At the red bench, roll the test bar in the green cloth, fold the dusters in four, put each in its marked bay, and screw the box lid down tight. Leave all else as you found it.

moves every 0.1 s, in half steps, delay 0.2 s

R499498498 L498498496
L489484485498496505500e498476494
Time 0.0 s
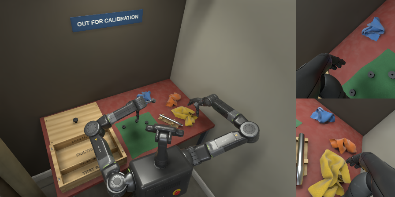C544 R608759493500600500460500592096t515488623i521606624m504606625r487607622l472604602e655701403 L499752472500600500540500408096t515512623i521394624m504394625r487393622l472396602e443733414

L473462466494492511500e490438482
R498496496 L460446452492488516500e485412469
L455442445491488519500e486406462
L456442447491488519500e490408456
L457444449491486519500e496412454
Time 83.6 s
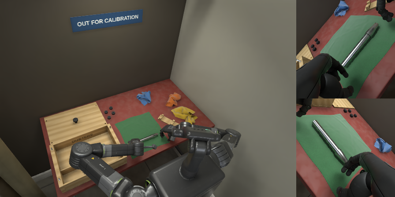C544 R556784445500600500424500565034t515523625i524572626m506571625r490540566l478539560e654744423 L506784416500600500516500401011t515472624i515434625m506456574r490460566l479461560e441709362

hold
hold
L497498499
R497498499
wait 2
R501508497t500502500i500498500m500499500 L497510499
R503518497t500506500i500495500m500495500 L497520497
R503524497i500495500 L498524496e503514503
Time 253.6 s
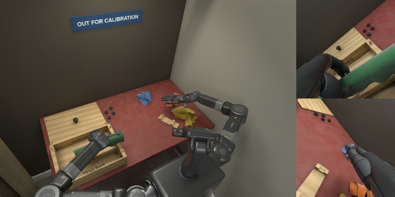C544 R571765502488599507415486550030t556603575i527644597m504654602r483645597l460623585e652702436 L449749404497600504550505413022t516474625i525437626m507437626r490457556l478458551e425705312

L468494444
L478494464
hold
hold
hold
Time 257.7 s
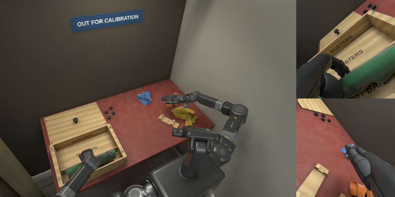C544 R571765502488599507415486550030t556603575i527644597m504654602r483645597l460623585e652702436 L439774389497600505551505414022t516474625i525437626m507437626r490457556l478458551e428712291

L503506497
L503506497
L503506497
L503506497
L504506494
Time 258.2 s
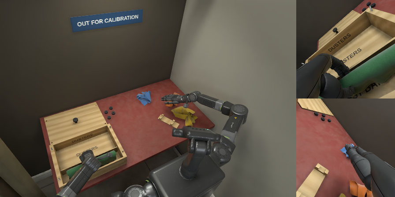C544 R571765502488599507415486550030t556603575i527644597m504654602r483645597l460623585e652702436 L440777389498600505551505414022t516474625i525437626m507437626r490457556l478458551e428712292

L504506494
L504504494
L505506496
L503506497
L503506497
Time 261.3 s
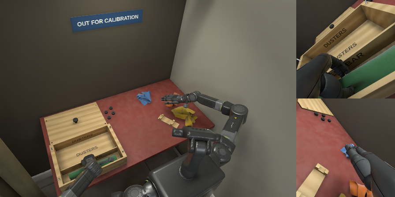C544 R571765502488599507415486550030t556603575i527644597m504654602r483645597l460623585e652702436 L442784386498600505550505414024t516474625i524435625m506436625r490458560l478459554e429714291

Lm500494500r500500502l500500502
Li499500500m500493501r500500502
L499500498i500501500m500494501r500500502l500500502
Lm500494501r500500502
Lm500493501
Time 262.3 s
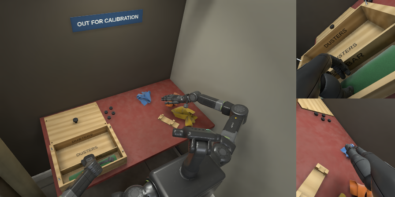C544 R571765502488599507415486550030t556603575i527644597m504654602r483645597l460623585e652702436 L442783386498600505551505414024t515472624i524432625m506434624r490459566l479461559e429714291

hold
L497496499t499506501
L499478498t499507501m501491502
L499456498
L500442500
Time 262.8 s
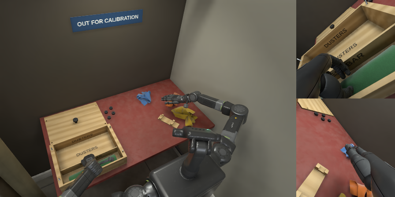C544 R571765502488599507415486550030t556603575i527644597m504654602r483645597l460623585e652702436 L442783386497600504551505414025t515473624i524432625m506432625r490459566l479461559e429714291

L501442502t501499500m500502500
L503444512500502500500t501497500m499506499
L504448520497506499500m499506499
L503454533497510499500t500498500m500504499
L504460540497512499500
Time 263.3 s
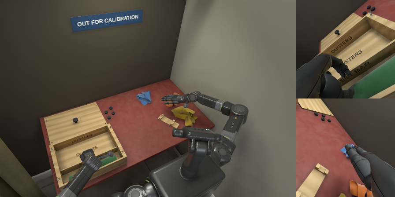C544 R571765502488599508415486550030t556603575i527644597m504654602r483645597l460623585e652702436 L442769388497600504550505413030t515476624i524433625m506429626r490459566l479461559e429711289

L503462544495512498500t500499500
L503462544495512498500
L503462544497512499500
L504466540497512499500
L504476524
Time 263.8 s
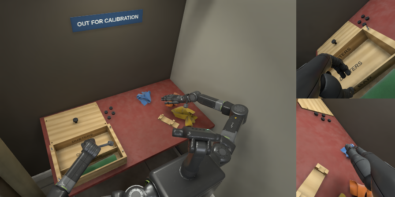C544 R571765502488599507415486550030t556603575i527644597m504654602r483645597l460623585e652702436 L443759398499600501541501409027t515474624i524433625m507432625r490459566l479460559e427710299

hold
hold
hold
hold
L499500498
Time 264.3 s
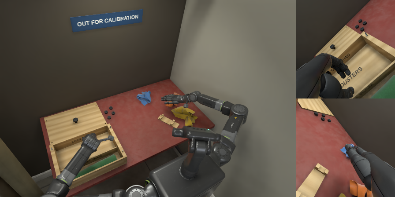C544 R571765502488599507415486550030t556603575i527644597m504654602r483645597l460623585e652702436 L443755402500600500537500407027t515474624i524433625m507432625r490459566l479460559e426709305

L497500499
L497500499
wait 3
Rt509493505i500495506m500498503r500499502
Rt521467521i499484515m501487511r501479516l501492507
Rt512436539i498476520m501470519r504427519l506459519
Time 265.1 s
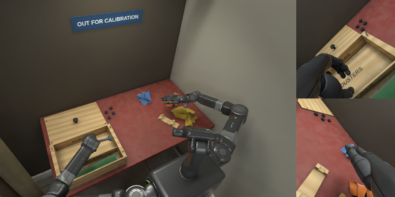C544 R571765502488599507415486550030t556603575i527644597m504654602r483645597l460623585e652702436 L443756402500600500537500407027t515474624i524433625m507432625r490459566l479460559e426709305

Rt477413543i497470520m502464518r507402484l515426501
Rt446417529m501468511r506424455l516430471
Rt451449511i499486507r504469455l505460459
Rt473472498l505490474
Rt490488497r500499493l504500490
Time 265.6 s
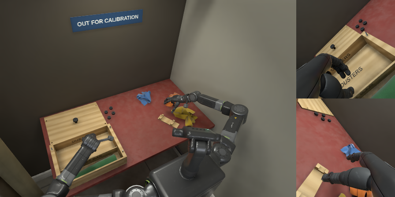C544 R571765502488599507415486550083t548515625i524612622m506615624r489545591l472549589e652702436 L443756402500600500537500407027t515474624i524433625m507432625r490459566l479460559e426709305

R500498500t493501500i500497501m500496500r500500495l502500496 L502498499t500497500i500502500m500503500
R504502505499496498500t494511501i500492501m500491500l502500497 L513498505500502500500t500496499m500502499e499492513
R509506511498492496500t496515501i500489501m500488500 L525498513500504500500t500498500m500502500
R511508517498490496500t499511500i500488500m500489500 L532496519500504500500
R511508517498490496500t500509500i500489500m500489500 L532496519500504500500
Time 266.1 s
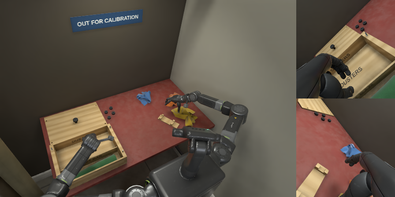C544 R571765503488599507414486550093t516494625i523602625m506603626r490540567l478539560e651703436 L444756403500600500536500407023t515472624i524434625m507434625r490459566l479461559e426709306

R511506515498492496500t500510500i500489500m500488500 L532496519500506500500
R511506515498492496500t500511500i500488500m500488500 L531498517
R511506515499490498500t500510500i500488500m500488500 L531496517500504500500
R513508514499490498500t500509500i500488500m500488500 L531496517500504500500
R511506515498492496500t500509500i500488500m500488500 L532494519502506499500
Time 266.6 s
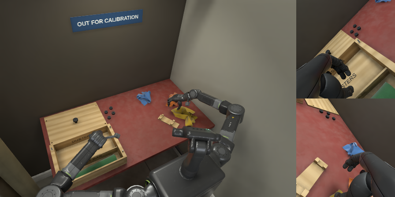C544 R574768507491599505410490543056t515512625i523583626m506584626r490540566l479539560e648705438 L452755408500600500533500405022t515472624i524434625m507434625r490459566l479460559e425709314

R511506515498492496500t500510500i500495500m500489500 L531496517
R511506515500490496500t500504500i500494500m500494500 L531496517500504500500
R510508513498490496500t500505500m500497500 L531496517500504500500
R511506515498490496500t500504498i500496499m500498499 L531494517500506500500
R511506515498490496500t500503500i500499500m500499500 L533496517
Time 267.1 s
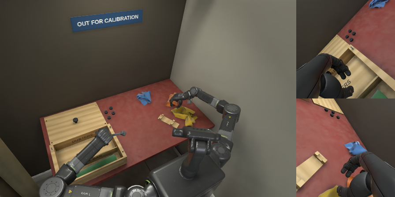C544 R577770512494600503406493535027t515525625i523569626m506566626r490540566l479539560e644707441 L460755413500600500529500404022t515472624i524434625m507434625r490459566l479460559e426709322

R510506513500492496500t500501500 L533496517500504500500e506494534
R509508511500492496500 L531496517502504499500e508492534
R509510511498490496500 L530496515502506499500
R506512508498490496500 L530496515
R505514507499494498500 L531496517500504500500
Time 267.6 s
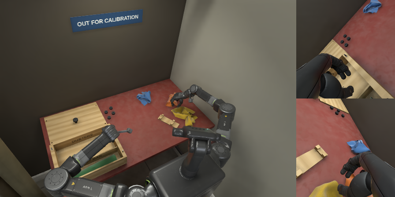C544 R580773516497600501404497527022t515528625i524566626m506565626r490540566l479539560e638709444 L469754419500600500525500403022t515472624i524434625m507434625r490459566l479460559e427708331

R507518506 L531496517500504500500
R506520504 L531496517500506500500
R503524501 L531496517
R500522500 L531496517502504499500
R499524498 L531496517502506499500
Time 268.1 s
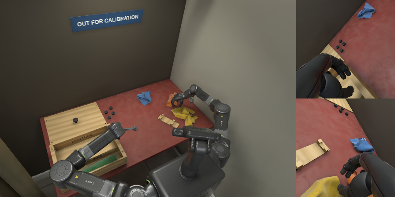C544 R582778518498600500403498522022t515528625i524566626m506565626r490540566l479539560e633713446 L477753424500600500521500402022t515472624i524434625m507434625r490459566l479460559e429708340

R498522496 L530496515
R498522496 L528496514500504500500
R499514498 L519496509
hold
hold
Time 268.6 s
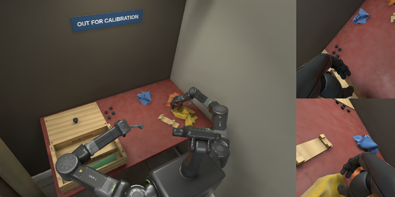C544 R582785518498600500403498522022t515528625i524566626m506565626r490540566l479539560e631716446 L485753429500600500517500401022t515472624i524434625m507434625r490459566l479461559e433709348

hold
hold
R500504496
R500512496500498500500
R500516496
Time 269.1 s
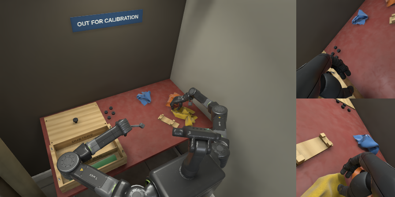C544 R582785519498600500403498522022t515528625i524566626m506565626r490540566l479539560e631717446 L486753429500600500516500401022t515472624i524434625m507434625r490459566l479461559e433709349

R498516496
R500516496502500499500e493502505
R500516496e494502502
hold
hold
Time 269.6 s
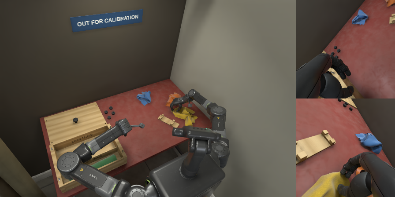C544 R582790518498600500402498521022t515528625i524566626m506565626r490540566l479539560e629719446 L486753429500600500516500401022t515472624i524434625m507434625r490459566l479460559e433709349

hold
hold
R499500498
R499502498
R498502496
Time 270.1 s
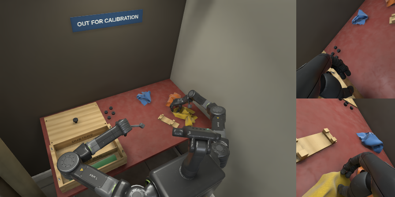C544 R582791518498600501402498521022t515528625i524566626m506565626r490540566l479539560e629719446 L486753429500600500516500401022t515472624i524434625m507434625r490459566l479460559e433709349

R500502496
R501504497
hold
hold
Rt500501500i500499500m500499500
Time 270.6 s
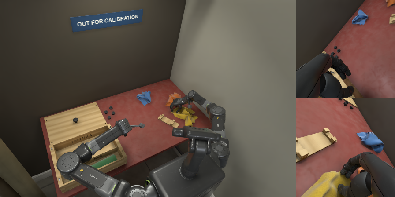C544 R582792518498600501402498522021t515529625i523565626m506565626r490540566l479539560e629720446 L486753429500600500516500401022t515472624i524434625m507434625r490459566l479460559e433709349

R498504496t500505500i500495500m500495500
R497502497m500495500
R495502498t500506500i500495500m500494500
R495502498t500505500i500495500m500494500
R495504498t500505500i500495500m500495500
R496502500t500506500i500495500m500494500
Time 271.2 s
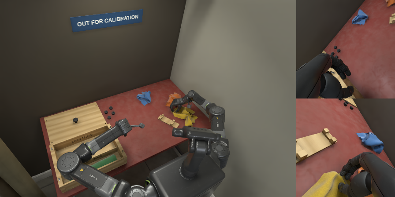C544 R581792518498600501402498521012t515533625i523560625m506560626r490540566l479539560e628720446 L486753429500600500516500401022t515472624i524434625m507434625r490459566l479460559e433709349

R496502500t500506500i500495500m500495500
R495504498t500506500i500495500m500495500
Rt500507499i500494499m500494499
R497504497t500504499i500493499m500494499
Rt501509497i499496499m500496498
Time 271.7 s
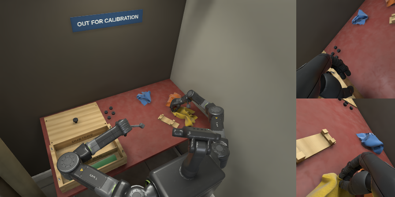C544 R580792519498600501402498522000t515538626i524554626m506552626r490540566l479539560e627720447 L486753429500600500516500401022t515472624i524434625m507434625r490459566l479460559e433709349

R498504496t501515495i498494498m499494496r500501498l500500498
Rt501522493i497492497m499492495r500500497l501500497
Rr500500497
Rt502521493r500500497l501501497
Rr500500497
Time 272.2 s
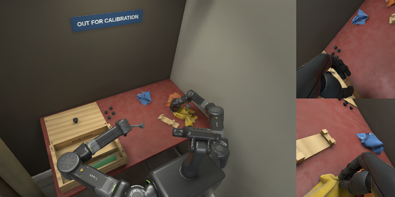C544 R579792519498600501402498522000t515537626i524551626m506552626r490540564l479539558e627720447 L486753429500600500516500401022t515472624i524434625m507434625r490459566l479460559e433709349

Rr500500497l500500498
R501494497r500500497l500500498
R505478496501502502500l500500498
R506460493502504504500r500501497l500501498
R510448492500506506500l500501498
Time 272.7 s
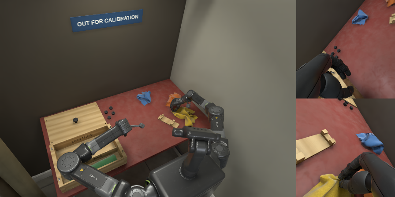C544 R579791519498600501402498522000t515538626i524551626m506552626r490540559l479540554e627720447 L486753429500600500516500401022t515472624i524434625m507434625r490459566l479460559e433709349

R510444492500506506500
R510444492502506506500r499501499l500501499
R508444492502506506500l500501499
R510444494500506506500r500501499
R508450494500506506500r500501499e524476490
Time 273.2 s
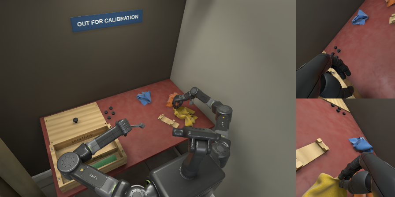C544 R582779517494600502404493527000t515538626i524551626m506552626r490541557l478541552e636714444 L486753429500600500516500401022t515472624i524434625m507434625r490459566l479460559e433709349

R505468496
R500488496
Rr500501500
hold
hold
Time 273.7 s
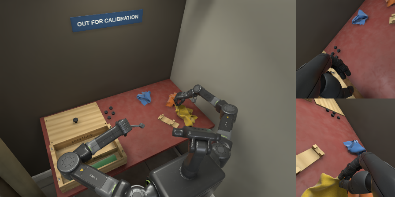C544 R583771517490599503405490530000t515538626i524551626m506552626r490542556l478542551e641710442 L486753429500600500516500401022t515472624i524434625m507434625r490459566l479461559e433709349

hold
R505462491502504506500
R508430488504510509500
R512412486505512511500
R511414485505510511500
R509414485505510511500
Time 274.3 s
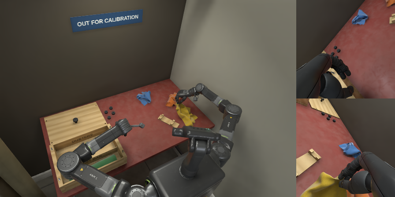C544 R584762516486599505407485534000t515538626i524551626m506552626r490543556l478542551e646707440 L486753429500600500516500401022t515472624i524434625m507434625r490459566l479460559e433709349

R507414486505512511500e537478474
R505416485505512513500e533480471
R504416483506510515500e531488472
R499416483509510516500e530492472
R497414482510510518500
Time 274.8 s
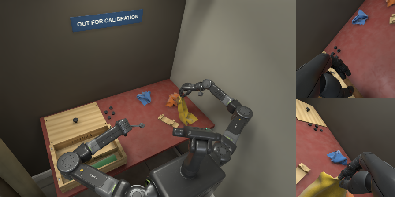C544 R586741513476596512413474542000t515538626i524551626m506552626r490543556l478542551e656702433 L486753429500600500516500401022t515472624i524434625m507434625r490459566l479460559e433709349

R494414481510510520500
R494416481510510520500
R494416481512510519500
R492418482512510519500
R485420476512512519500
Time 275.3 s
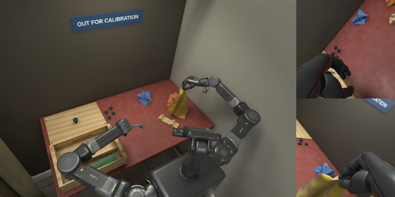C544 R585719509463590523423456546000t515538626i524551626m506552626r490543556l478542551e663701426 L486753429500600500516500401022t515472624i524434625m507434625r490459566l479460559e433709349

R481428469510510518500
R464446456507506512500
R450468447
R438482441
R437490442
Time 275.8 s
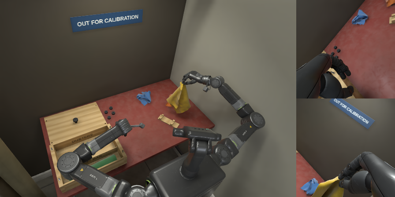C544 R579702502454582534433443548000t515538626i524551626m506552626r490543556l478542551e667701422 L486753429500600500516500401022t515472624i524434625m507434625r490459566l479460559e433709349

R436494440e493484503
R436494440e492484508
R438492439
R438496439
R438494441
